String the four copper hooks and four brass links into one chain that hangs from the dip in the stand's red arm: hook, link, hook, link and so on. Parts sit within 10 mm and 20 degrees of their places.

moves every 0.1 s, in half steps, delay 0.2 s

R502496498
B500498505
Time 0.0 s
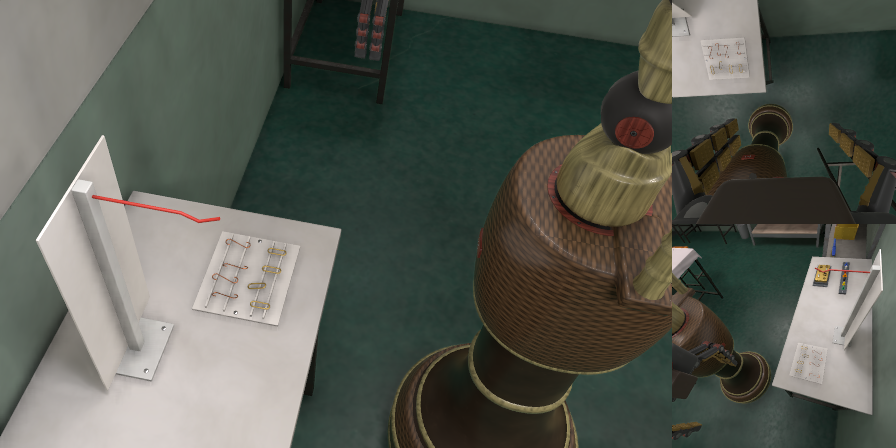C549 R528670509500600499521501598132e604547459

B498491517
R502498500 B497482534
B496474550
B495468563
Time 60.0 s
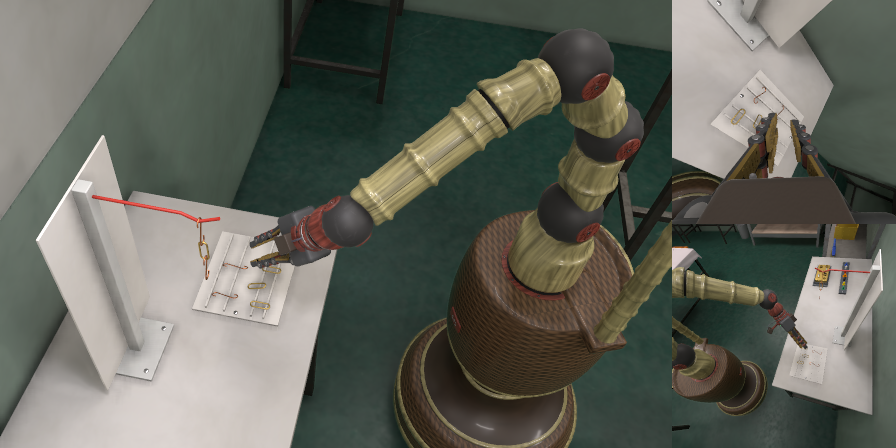C549 R480747441448578535463443573021e599639452

R506528535469530502500
R506528533470530500500
R505530529470528500500
R505532525470528500500
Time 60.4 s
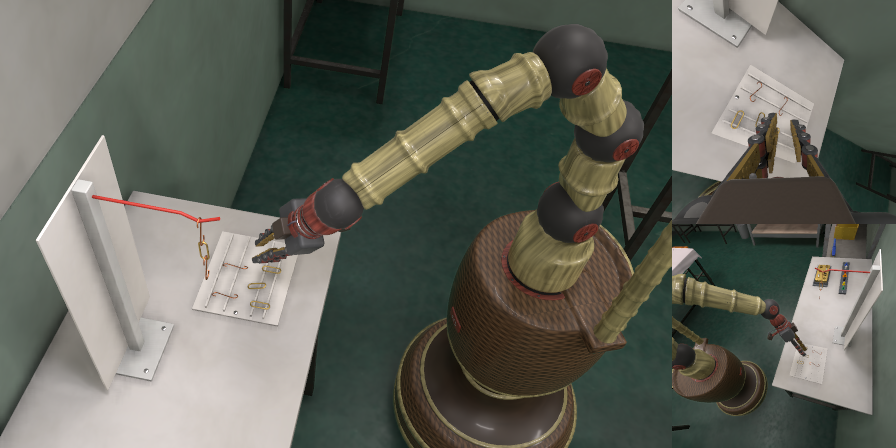C549 R481754448454584528481460590021e598640455

R506534521469530502500
R504536515469530502500
R503540508472528501500
R501538504474524501500
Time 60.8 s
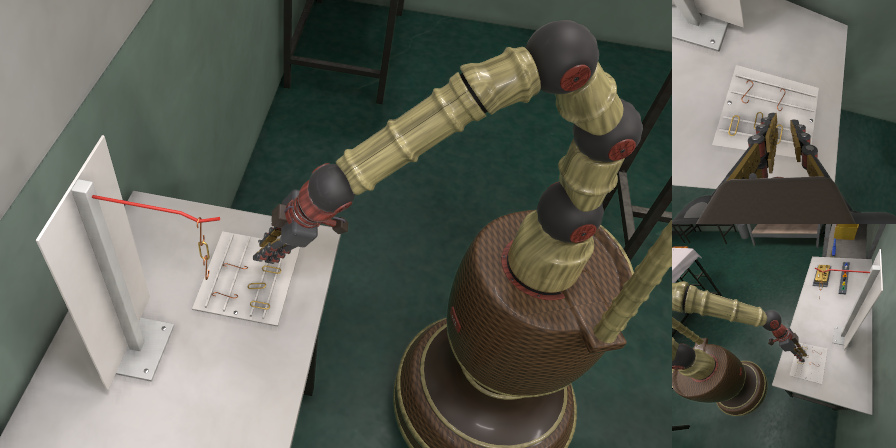C549 R481760452458589519497477597021e596640458

R502528500480518502500
R502514500488512501500
R502502500494506501500
hold
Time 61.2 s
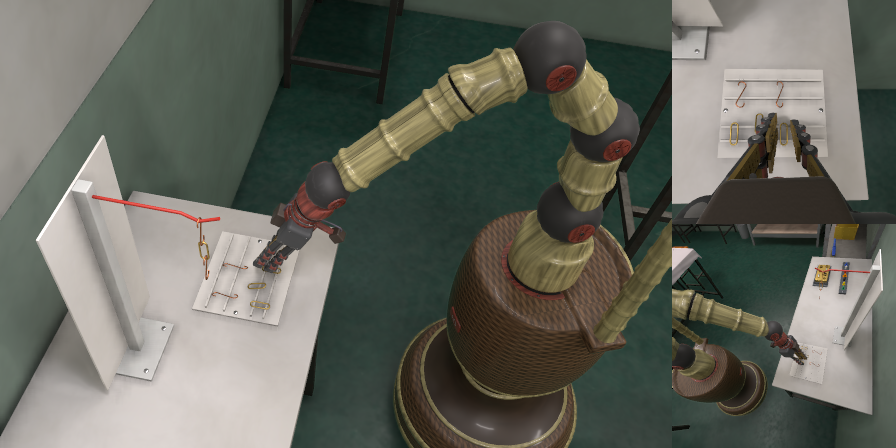C549 R481769453460591509518498598021e592642460

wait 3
R502498500
hold
hold
R502498500
R502500500
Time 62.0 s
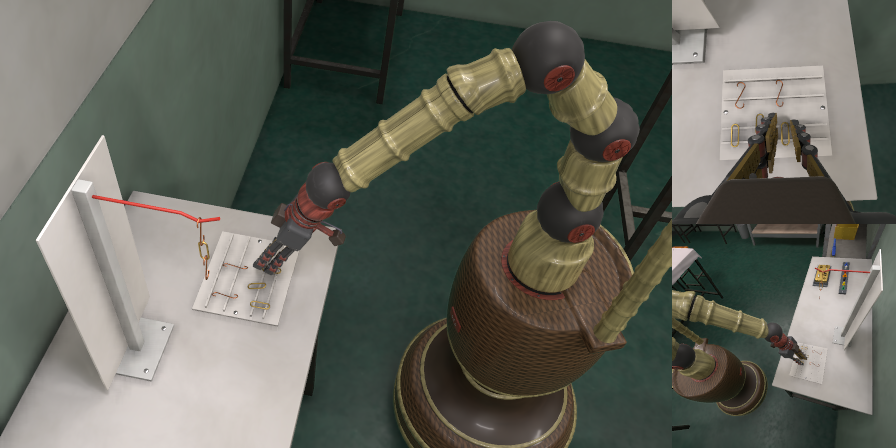C549 R482770453460591508520500598021e592642460

R502504502500500498500
R502510502
R502516502
R502518502
R502516502
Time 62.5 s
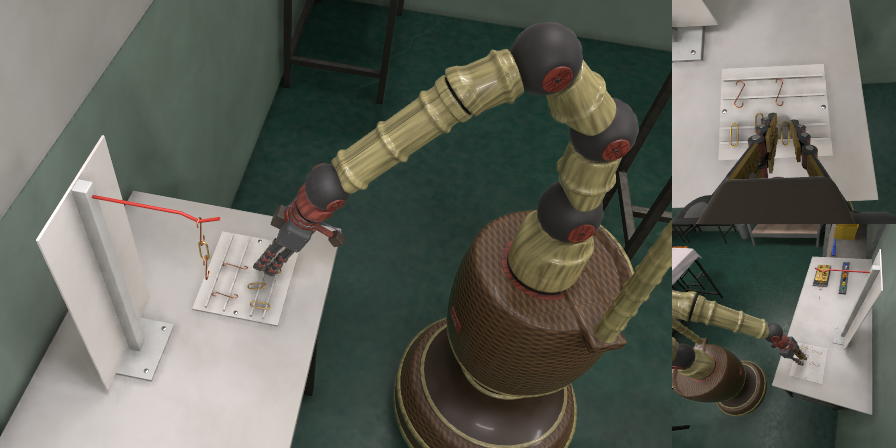C549 R482771453460591508520500598021e591643460

R502510502
R502506500
hold
hold
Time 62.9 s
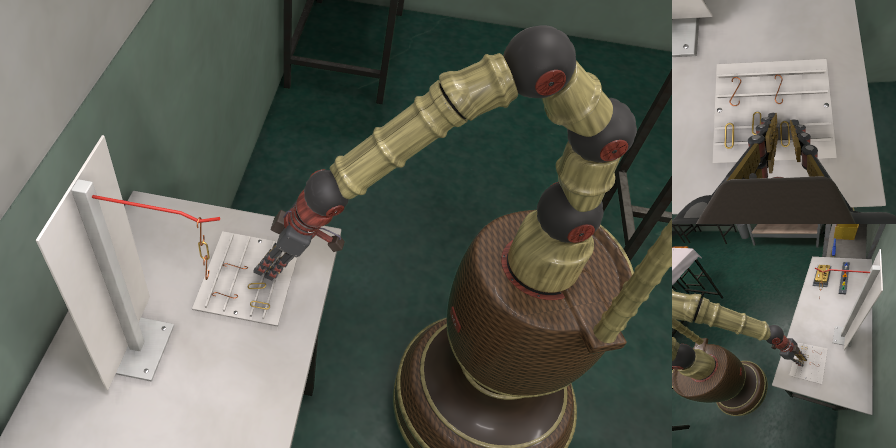C549 R482775453461592508520500598021e589644460

R502502502
R502502502500500500490
hold
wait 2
R502502502500500500492
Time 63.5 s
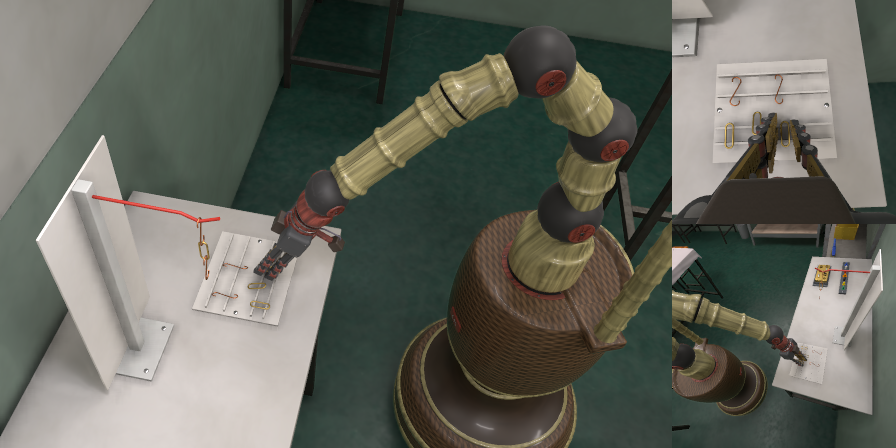C549 R482775453460591508520500598021e589644460

hold
hold
R502502502500500498494
hold
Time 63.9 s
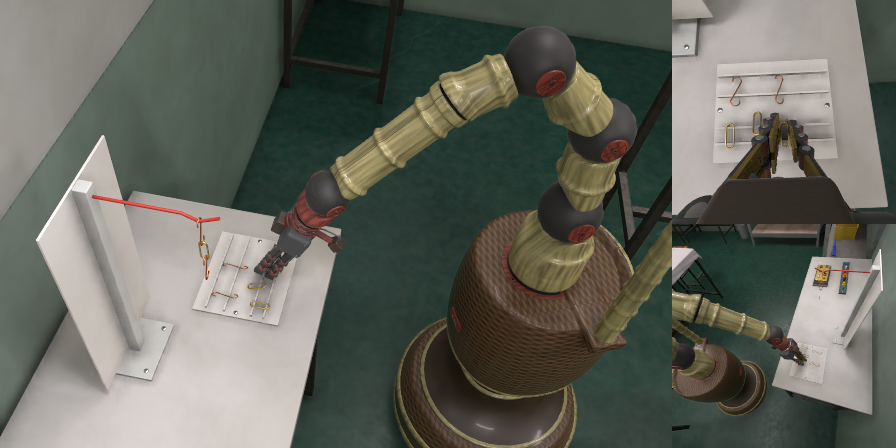C549 R482775453460591508520500598014e589644460

hold
R502496502
R504486502
R502470502
